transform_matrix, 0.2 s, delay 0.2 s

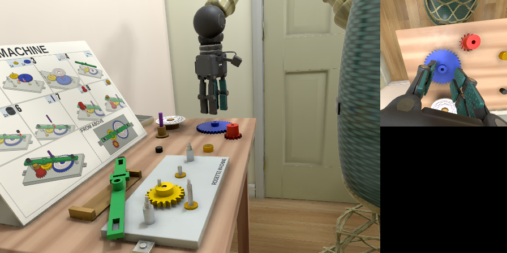R 516 -83 71, 0 1 -100, 30 95 1, 43. Camera 272 726 268, 36 -89 -29, -93 -35 -8
matrix: -0.953 0.304 0.001 0.516 0.304 0.953 0.008 -0.083 0.002 0.007 -1.000 0.071; gripper: 0.043

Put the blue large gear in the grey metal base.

matrix: -0.952 0.305 0.002 0.516 0.305 0.952 0.000 -0.086 -0.002 0.001 -1.000 0.057
